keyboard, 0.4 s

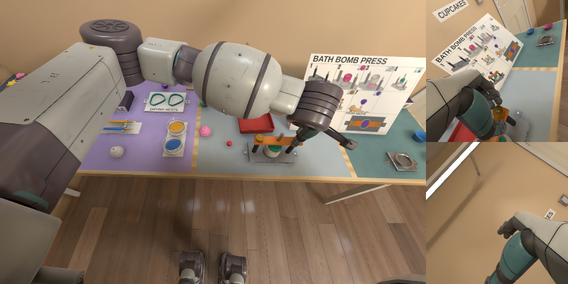R 465 -64 301, -73 -5 68, 68 -20 71, 119, tips 21 -14 152, 30 130 154, 6 130 155. L 300 463 300, 0 100 0, -69 0 -72, 35, tips 22 -30 153, 34 -85 154, 9 -85 154. Base. Head 4 59. Camera 590, 0 85 52, 100 0 0

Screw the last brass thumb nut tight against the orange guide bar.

L> f2 x9 thumb 0 -5 0 index 0 4 1 middle 0 6 1
